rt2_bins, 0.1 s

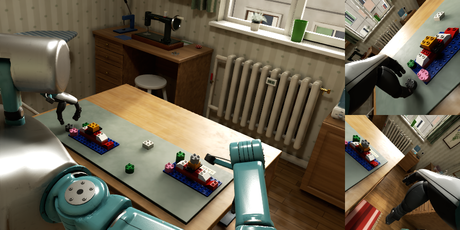R 480 -403 163, 0 0 -100, 100 0 0, 96, tips 15 -12 123, 21 106 124, 4 106 125. L 512 388 65, 0 0 -100, -99 12 0, 44, tips 15 -17 124, 21 -76 125, 4 -76 125. Camera -209 -617 750, 73 50 -47, 61 -79 9

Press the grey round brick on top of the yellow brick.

0 128 128 128 128 128 128 0 128 128 128 128 128 128 128 128 128 128 129 120 128 129 128 138 128 128 128 128 128 128 128 128 128
